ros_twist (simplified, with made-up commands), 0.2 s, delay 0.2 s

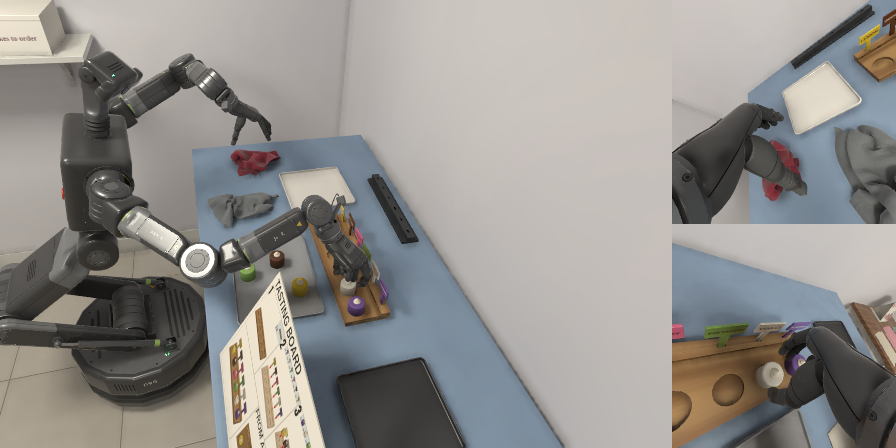R 618 -572 895, 0 0 -100, 62 -79 0, 53, tips 15 13 124, 24 81 126, 6 81 126, -10 41 66, -22 39 59. L 504 -9 1021, 0 0 -100, -100 0 0, 96, tips 15 12 123, 21 -106 124, 4 -106 125, -13 -107 122, -28 -104 102. Base. Camera 209 -1259 1770, 34 67 -66, 91 -40 7

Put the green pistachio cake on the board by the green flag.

right_twist: {linear: {x: 0.000, y: -0.001, z: -0.003}, angular: {x: 0.00, y: 0.00, z: 0.00}}
right_gripper: {position: 0.053}
right_thumb: {thumb_x: 0.000, thumb_y: 0.000, thumb_z: 0.000}
right_index: {index_x: 0.000, index_y: 0.000, index_z: 0.000}
right_middle: {middle_x: 0.000, middle_y: 0.000, middle_z: 0.000}
right_ring: {ring_x: 0.000, ring_y: 0.000, ring_z: 0.000}
right_little: {little_x: 0.000, little_y: 0.000, little_z: 0.000}
left_twist: {linear: {x: 0.000, y: 0.000, z: 0.000}, angular: {x: 0.00, y: 0.00, z: 0.00}}
left_gripper: {position: 0.096}
left_thumb: {thumb_x: 0.000, thumb_y: 0.000, thumb_z: 0.000}
left_index: {index_x: 0.000, index_y: 0.000, index_z: 0.000}
left_middle: {middle_x: 0.000, middle_y: 0.000, middle_z: 0.000}
left_ring: {ring_x: 0.000, ring_y: 0.000, ring_z: 0.000}
left_little: {little_x: 0.000, little_y: 0.000, little_z: 0.000}
cmd_vel: {linear: {x: 0.000, y: 0.000}, angular: {z: 0.00}}
